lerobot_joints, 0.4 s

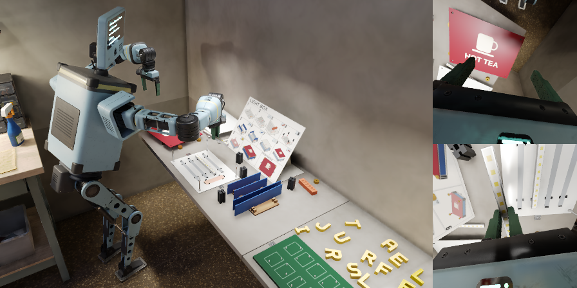R joints 124 79 -100 106 92 -91 -57, 431 -460 988, 0 -1 -100, -99 11 0, 14. L joints 131 11 -80 103 -68 98 -85, 367 -17 1139, 0 -1 -100, -1 100 -1, 110. Torso joints 443. Base. Camera -661 -1490 1842, 63 59 -51, 69 -73 1
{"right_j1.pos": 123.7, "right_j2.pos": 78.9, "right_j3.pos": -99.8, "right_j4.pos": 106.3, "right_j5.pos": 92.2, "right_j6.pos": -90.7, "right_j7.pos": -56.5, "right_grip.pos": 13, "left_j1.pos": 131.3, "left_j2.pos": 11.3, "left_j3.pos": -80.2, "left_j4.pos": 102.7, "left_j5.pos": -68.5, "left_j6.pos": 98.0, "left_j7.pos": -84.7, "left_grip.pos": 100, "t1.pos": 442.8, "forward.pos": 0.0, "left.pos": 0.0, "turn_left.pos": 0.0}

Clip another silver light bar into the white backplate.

{"right_j1.pos": 117.0, "right_j2.pos": 88.7, "right_j3.pos": -102.4, "right_j4.pos": 111.9, "right_j5.pos": 86.8, "right_j6.pos": -82.7, "right_j7.pos": -53.0, "right_grip.pos": 0, "left_j1.pos": 131.4, "left_j2.pos": 11.3, "left_j3.pos": -80.2, "left_j4.pos": 102.7, "left_j5.pos": -68.5, "left_j6.pos": 98.0, "left_j7.pos": -84.7, "left_grip.pos": 100, "t1.pos": 442.8, "forward.pos": 0.0, "left.pos": 0.0, "turn_left.pos": 0.0}
